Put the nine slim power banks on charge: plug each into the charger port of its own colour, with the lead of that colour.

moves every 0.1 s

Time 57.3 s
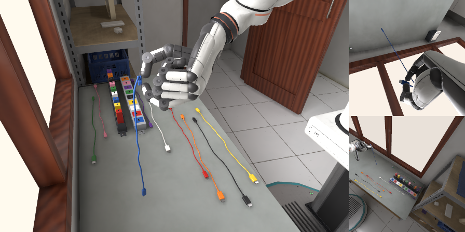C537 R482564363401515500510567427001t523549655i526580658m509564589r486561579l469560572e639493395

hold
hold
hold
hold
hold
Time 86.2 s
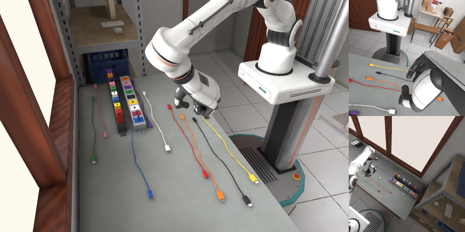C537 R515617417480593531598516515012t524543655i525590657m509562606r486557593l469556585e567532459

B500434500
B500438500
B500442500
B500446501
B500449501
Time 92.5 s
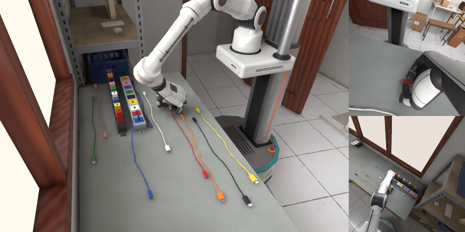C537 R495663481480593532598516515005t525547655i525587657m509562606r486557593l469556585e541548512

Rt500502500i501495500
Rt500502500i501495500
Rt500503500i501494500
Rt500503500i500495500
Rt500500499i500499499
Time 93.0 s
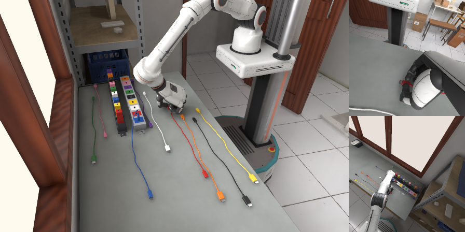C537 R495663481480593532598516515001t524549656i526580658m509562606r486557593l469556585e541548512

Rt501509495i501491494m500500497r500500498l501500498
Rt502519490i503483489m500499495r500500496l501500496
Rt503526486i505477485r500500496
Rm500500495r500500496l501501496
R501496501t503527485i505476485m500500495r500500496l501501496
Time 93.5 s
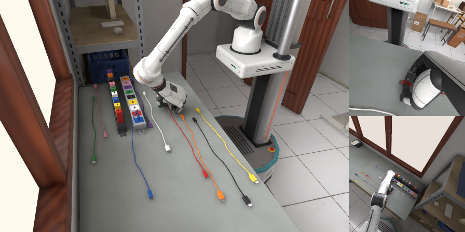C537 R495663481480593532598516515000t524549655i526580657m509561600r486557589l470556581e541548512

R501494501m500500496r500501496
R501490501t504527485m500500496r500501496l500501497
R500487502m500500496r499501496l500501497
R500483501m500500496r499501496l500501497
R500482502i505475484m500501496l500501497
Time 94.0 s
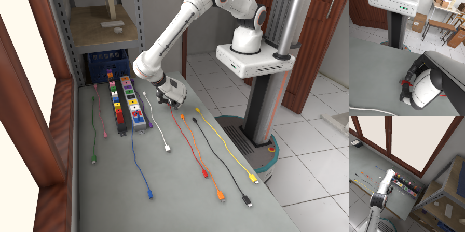C537 R495657481480593532598516515000t525550656i526580657m509561592r486558582l469558575e542544513

R501487502r500502498l500501497
R501495501
Rt503527484m500502499r500502499
hold
hold
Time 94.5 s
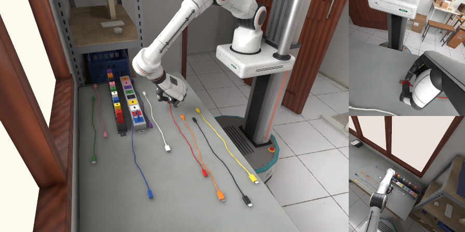C537 R495655481480593532598516515001t525549656i526580657m509564589r486560580l469559572e542543513

R500497501498499502500t503525485i505477485r499501499
R498495501496498504500t502522487i504480487
R496491500493496508500t502520489i504481489
R495488499490494511500t502519490i503483490
R494486499488494512500t502518491i502484491
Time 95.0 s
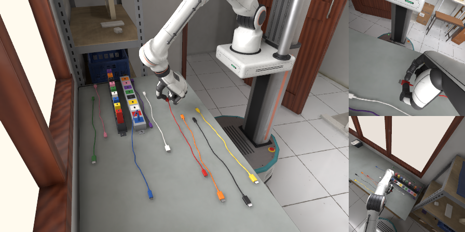C537 R492651479466592519593530519000t525550655i530580658m509564589r485561579l469559572e547532517

R494486499487494511500t502517491
R493486499486494510500t502515491i499485491
R494486499485494509500
R494487500484495508500t503516492i503486492
R494487500484495508500
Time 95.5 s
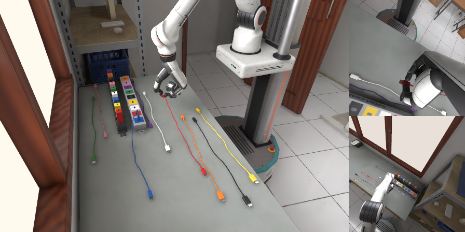C537 R488645477451587493585550518001t524550655i526580658m509564589r485561579l469559572e556515528

R494488499485495508500t503515492
R495489499486495510500
R495489500487495511500
R495489500488495512500
R495490500489494513500
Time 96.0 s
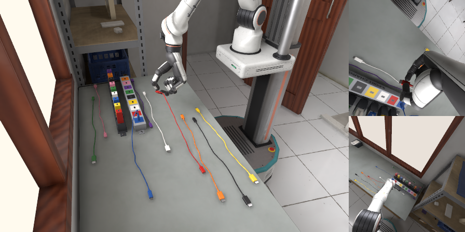C537 R483638474436568465570571509001t524550655i526580658m509564589r485561579l469559572e564505539

R496490500490494513500
R496490500491495511500
R496491500491495509500
R496493500492495507500
R496493500494496505500
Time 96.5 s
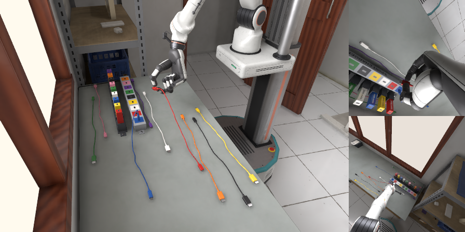C537 R481634473429551451557582503001t524550655i526580658m509564589r485561579l469559572e569501544

R497494500494496504500
R497494500494496503500
R497494501495496503500
R497494500495496504500
R498495500495497504500
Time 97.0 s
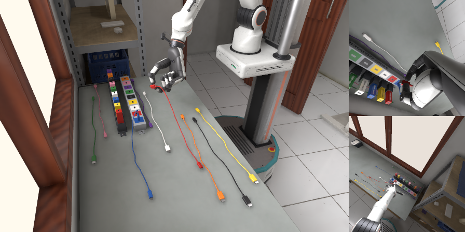C537 R479630472430539441550586498001t524550655i526580658m509564589r485561579l469559572e569500547

R498494500495497504500
R498494500495497505500
R497495500496498505500
R497495500496499506500
R497494500496499506500
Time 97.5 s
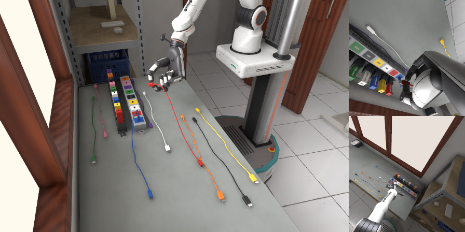C537 R477627471429528436542590492001t524550655i526580658m509564589r485561579l469559572e569500548

R498494500496499506500
R497493500497499507500
R496493500496499508500
R496490501495499508500
R494484506493500509500
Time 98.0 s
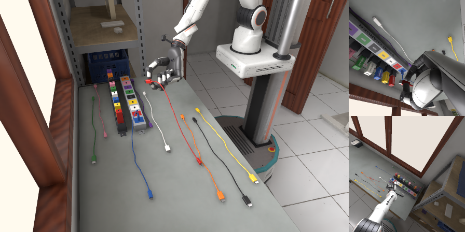C537 R474622470427513433530594486001t524550655i526580658m509564589r485561579l469559572e569500548

R493475512492502510500
R492467520492504508500
R492459525493505505500
R493457528494506502500
R493457528495506499500
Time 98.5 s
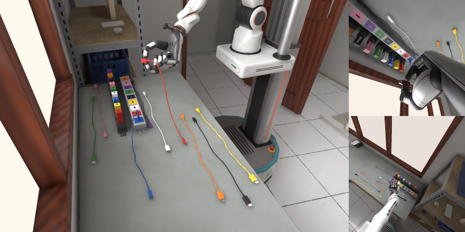C537 R470602483421498439519594472001t524550655i526580658m509564589r485561579l469559572e578495557

R493458528496506498500
R493460527497506498500
R493462525497506498500
R492463524497505498500
R493464524497505497500
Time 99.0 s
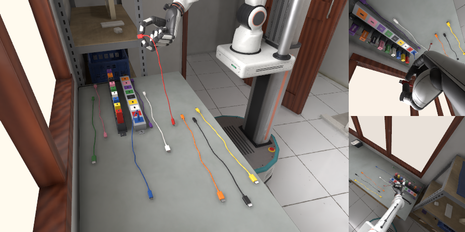C537 R466582497415498447521591465001t524550655i526580658m509564589r485561579l469559572e595492566

R493464525497505497500
R493463524497505498500
R492461525497506498500
R492461526498506497500
R493463524498505497500
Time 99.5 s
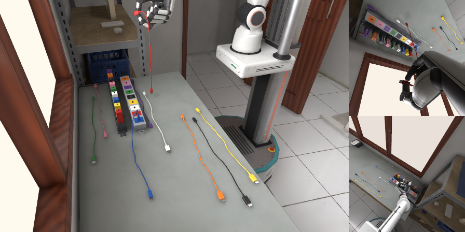C537 R462562510411501454522588458001t524550655i526580658m509564589r485561579l469559572e607492570

R495472518499504497500
R497483511499503498500
R497492505
R498496502
R500499501
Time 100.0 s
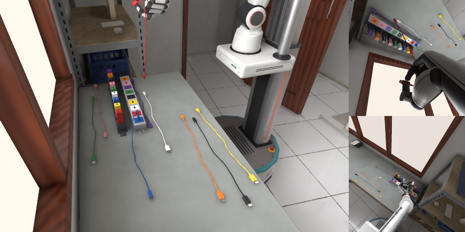C537 R461556515410503457523587457001t524550655i526580658m509564589r485561579l469559572e610492570

hold
hold
hold
R500500500
hold
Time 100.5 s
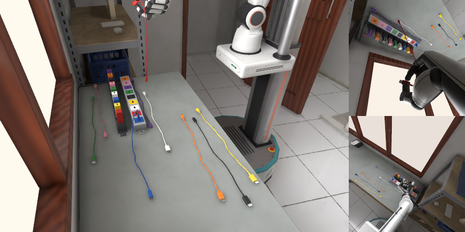C537 R461556515410502457523587457001t524550655i526580658m509564589r485561579l469559572e610492570

hold
R500499500
hold
hold
hold
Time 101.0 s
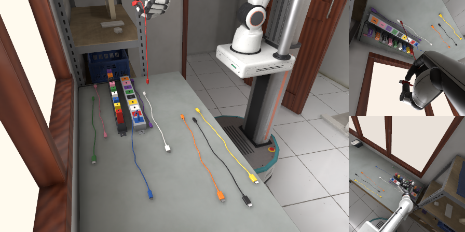C537 R460556514410502457523587457001t524550655i526580658m509564589r485561579l469559572e610492570

B500502500
B500507500
B500514500
B500521500
B500528500
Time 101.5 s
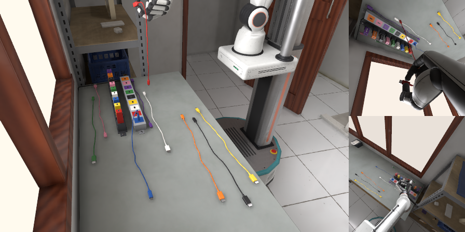C537 R463556508410502457523587457001t524550655i526580658m509564589r485561579l469559572e611492565

B500534500
B500540500
B499546500
B499551500
B500555500
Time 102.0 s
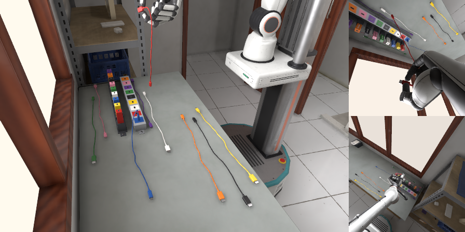C537 R471556485410502457523587457001t524550655i526580658m509564589r485561579l469559572e619492544

B500559501
B500563501
B499567500
B499569500
B500571500
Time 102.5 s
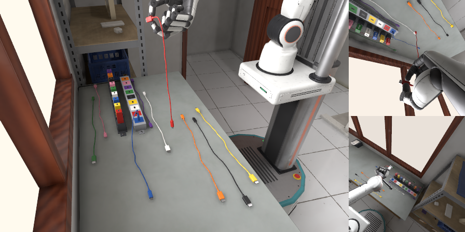C537 R482556451410502457523587457001t524550655i526580658m509564589r485561579l469559572e630492511

B500572500
B500572500
B499572501
B499572501
B500569500
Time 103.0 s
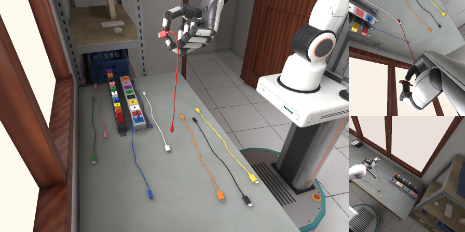C537 R495556413410502457523587457001t524550655i526580658m509564589r485561579l469559572e643492473

B500567500
B500564500
B499562500
B499557500
Rt503514493 B500553500
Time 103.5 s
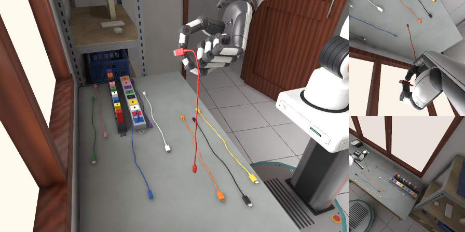C537 R506556381410502457523587457001t524550655i526580658m509564589r485561579l469559572e654492440

B500547500
B500542500
B500536500
B500530500
B500523500
